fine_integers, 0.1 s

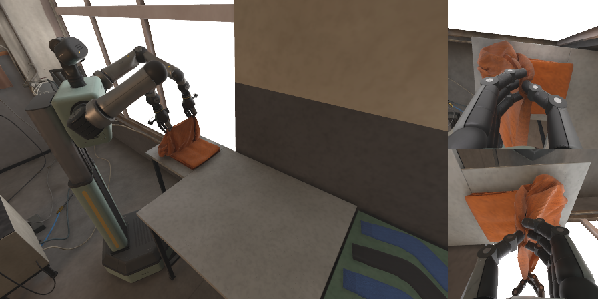R 419 60 235, 20 11 -97, -47 88 0, 2, tips 0 -7 142, 23 7 144, 0 13 146, -23 7 145. L 615 164 237, 16 8 -98, 47 -88 0, 1, tips 0 6 143, 23 -3 145, 0 -13 148, -23 -4 144. Base. Camera 294 -1173 924, 31 75 -59, 91 -41 -4
41875,6040,23492,-7068,28311,837,198,0,-698,14197,2303,709,14440,0,1271,14635,-2303,735,14470,61505,16372,23669,-29954,-7434,-2705,68,0,565,14333,2303,-343,14460,0,-1272,14770,-2303,-446,14427,0,0,0

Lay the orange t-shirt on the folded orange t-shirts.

42829,4429,21659,-7060,28301,834,0,0,-345,14042,2303,684,14469,0,651,14400,-2303,755,14486,62363,14698,21748,-29972,-7434,-2742,0,0,-101,14017,2303,-333,14463,0,-336,14429,-2303,-394,14403,0,-7,0
